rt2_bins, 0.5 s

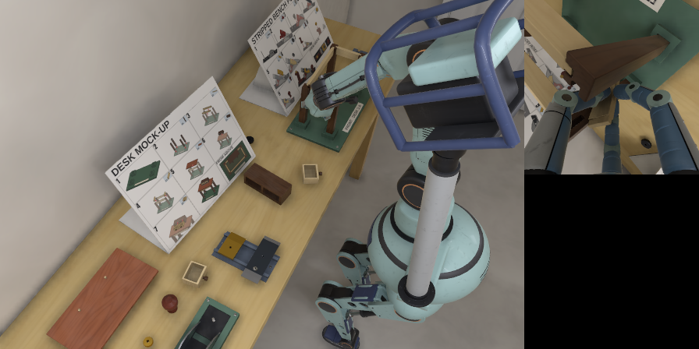R 347 -194 128, 27 -54 -80, 10 84 -53, 7, tips 0 -10 146, 9 6 144, -11 8 145. Base. Camera 15 799 1167, 28 -52 -80, -88 -47 1

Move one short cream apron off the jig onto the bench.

0 129 128 165 128 128 128 255 127 129 127 128 129 128 127 128 128 128 128 128
